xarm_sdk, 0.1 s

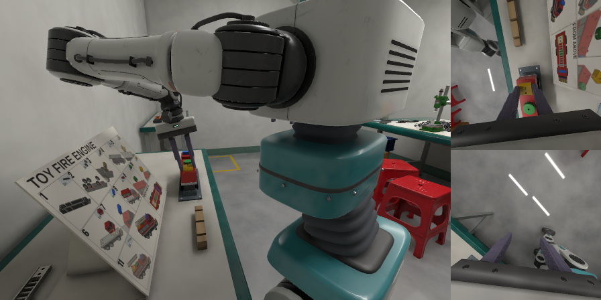R 377 -330 238, 0 0 -100, -99 -16 0, 77. L 463 108 116, -9 -16 -98, 49 85 -18, 34. Base. Camera -163 450 395, 73 -61 -30, -64 -77 -1
right.set_servo_cartesian([376.7, -329.8, 238.3, -179.8, 0.2, -81.0])
right.set_gripper_position(511)
left.set_servo_cartesian([462.9, 107.5, 116.4, -169.4, 0.2, 150.2])
left.set_gripper_position(228)
base.move(0.0, 0.0, 0.0)

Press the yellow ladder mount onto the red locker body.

right.set_servo_cartesian([379.4, -329.7, 237.5, -180.0, 0.3, -81.0])
left.set_servo_cartesian([463.0, 107.6, 104.4, -169.1, -0.1, 150.1])
left.set_gripper_position(163)
base.move(0.1, -0.2, 0.0)
